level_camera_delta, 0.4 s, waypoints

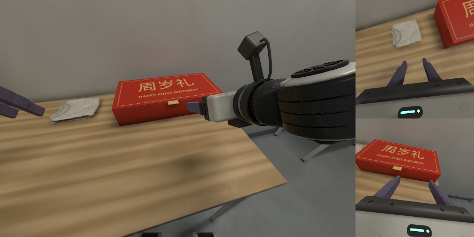R 90 216 302, -20 57 80, 96 -3 26, 100. L -401 197 239, -5 91 42, 99 0 11, 54. Base. Head 0 43. Camera 1168, 0 68 73, 100 0 0

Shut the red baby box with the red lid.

done
